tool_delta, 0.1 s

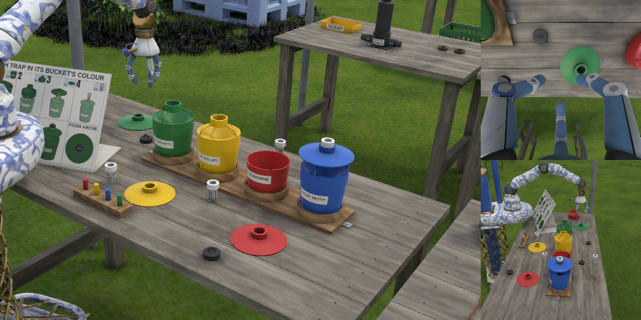R -286 695 1988, 1 100 -1, -41 1 91, 56, tips 0 -36 146, 31 18 146, -31 18 146. Base. Camera 875, 2 44 90, 100 -4 0

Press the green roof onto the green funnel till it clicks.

R503527543500500500501t500500500i500500500m500500500
